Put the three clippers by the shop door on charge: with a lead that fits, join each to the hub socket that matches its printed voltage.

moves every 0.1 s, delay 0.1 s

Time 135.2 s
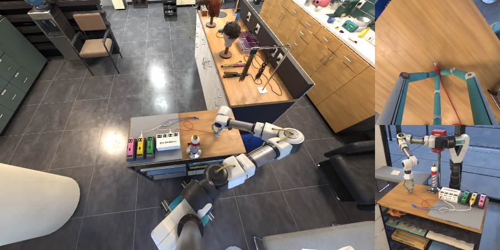C560 R557751373500600500408500461004t500493697i513507699m497501698e616647309 E458560

R499471499
R499478498
R499487498
Rt500509497i478488491m520497492
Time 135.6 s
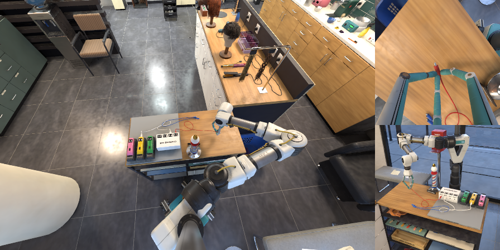C560 R557742373500600500408500461004t500493697i513507699m497501698e617646307 E458560

hold
hold
R493498502500501500500
R485498504500502500500
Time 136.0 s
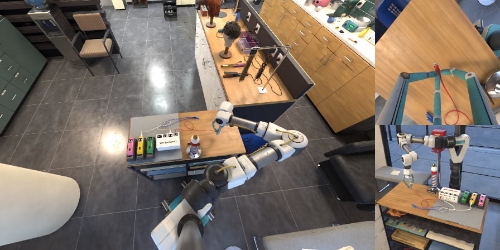C560 R556741373500600500408500461004t500493697i513507699m497501698e617646308 E458560

R470497508500505500500
R457497512500507499500e483513536
R443496517500509500500
R434496520500511500500t500511496i479488492m517490492
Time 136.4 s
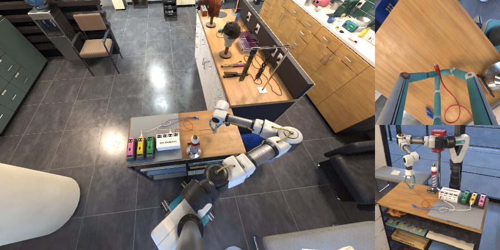C560 R546740377500600500406500466004t500493697i513507699m497501698e611650319 E458560

R428495522500512500500
R427495521500512500500
R426495519500512500500
R427495515500512500500e449513549
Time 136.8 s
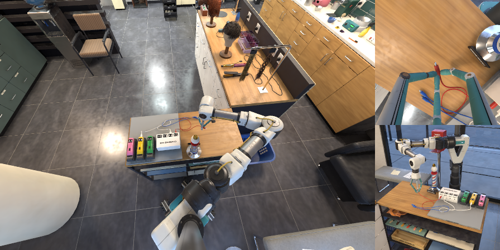C560 R522739384501600499402500480004t500493697i513507699m496500698e596656338 E458560

R426494508500513500500
R426493503501513500500
R425494497501513501500
R425495494500513501500
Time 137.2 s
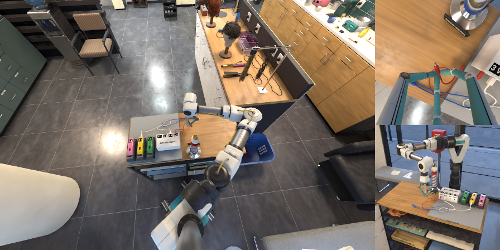C560 R496738387501600499400501495004t500493697i512507699m496500698e577660353 E458560

R425495493500513501500e439507528
R425494493500513500500e436505525
R425494493500513500500
R426495492500514500500
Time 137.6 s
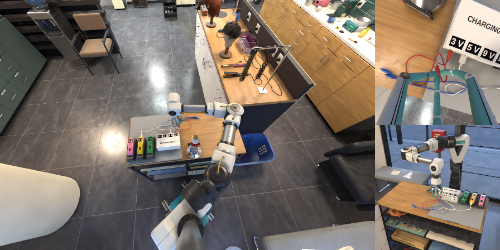C560 R470737386501600498401501511004t500493697i512507699m496500698e555663363 E458560

R427494493500514500500
R427494493500513500500
R427494493500513500500e430500504
R427495493501513500500
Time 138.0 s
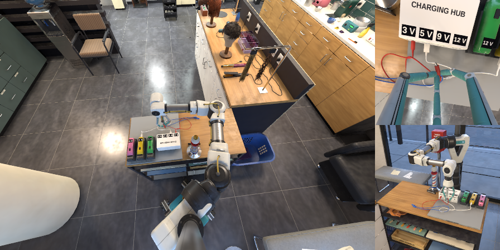C560 R445735384501600497404502527004t500492697i512508699m496500698e530664366 E458560

R427494493501513500500i481487492
R428494493501513501500
R429495492500513501500
R431497492500513501500
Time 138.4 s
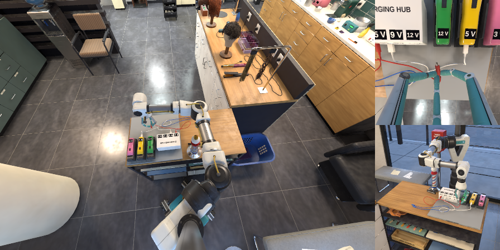C560 R420734382501600497409502542004t500492697i511508699m496500698e506663363 E458560

R435502489501512500500e433498476
R442507485501511500500
R452514480501510500500
R463518477501508501500
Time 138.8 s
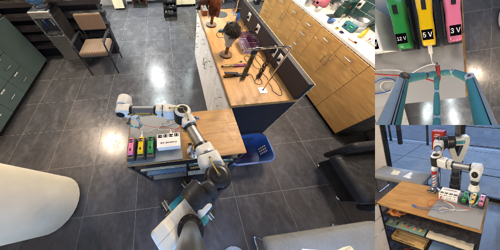C560 R398735378501600497416503555004t500492697i511508699m496500698e484663354 E458560

R475519477501506501500
R484515480
R492510485
R496505489
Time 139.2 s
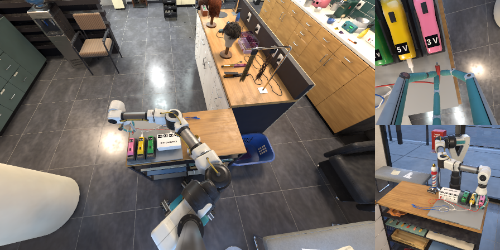C560 R390741372501600497420502560004t500492697i511508699m496500698e479667351 E458560

hold
R500500496
hold
R500499498
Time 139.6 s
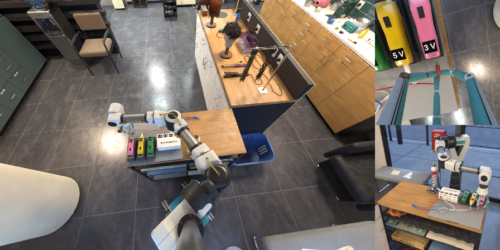C560 R389742370500600497420502560004t500492697i511508699m496500698e479668351 E458560

hold
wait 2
R501498497500498500500
R501498495499495500500
R502497492499493500500
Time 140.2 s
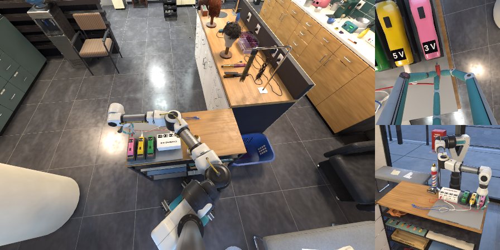C560 R389742369501600497419502558004t500492697i511508699m496500698e479668351 E458560

R502497491499492500500
R502498491
R501498491500497500500
R501499492
